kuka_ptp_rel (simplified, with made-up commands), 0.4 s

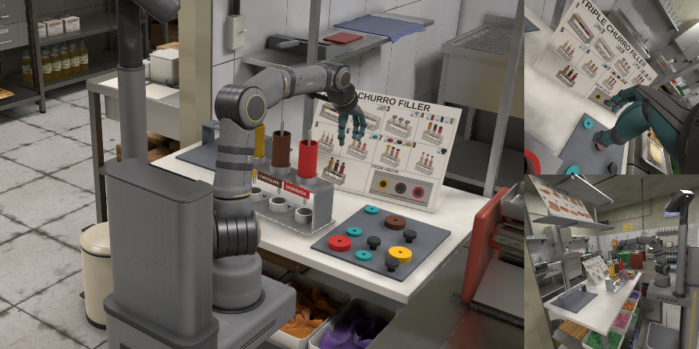R joints -51 12 -58 89 10 49 0, 542 1 231, -1 1 -100, 99 -14 -1, 49, tips 12 9 105, 20 70 106, 6 70 105. Torso joints 502. Base. Camera -981 -808 890, 74 53 -41, 59 -81 3

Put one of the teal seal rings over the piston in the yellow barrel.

PTP_REL {A1 16.27, A2 12.27, A3 11.40, A4 -1.11, A5 16.38, A6 -9.04, A7 -15.06}
GRIP(48.9)
